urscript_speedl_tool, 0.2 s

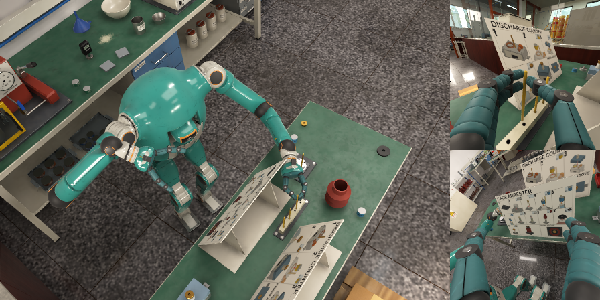R -272 1162 732, 85 51 -12, -35 38 -86, 126, tips 0 -75 146, 12 74 147, -12 74 147. L 176 1380 721, 8 1 -100, -100 2 -8, 2, tips 0 10 145, 12 -9 147, -12 -9 147. Base. Camera 1531, -7 82 57, 100 8 0

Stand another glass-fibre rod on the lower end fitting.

speedl(in_tool([0.000, 0.000, 0.000, 0.00, 0.00, 0.00]), a=5) # right
rq_move(0) # right
set_thumb([0.000, 0.000, 0.000]) # right
set_index([0.000, 0.000, 0.000]) # right
set_middle([0.000, 0.000, 0.000]) # right
speedl(in_tool([0.156, -0.083, -0.053, 0.00, 0.00, 0.00]), a=5) # left
rq_move(254) # left
set_thumb([0.000, 0.000, 0.000]) # left
set_index([0.000, 0.000, 0.000]) # left
set_middle([0.000, 0.000, 0.000]) # left
set_base([0.000, 0.000, 0.00])
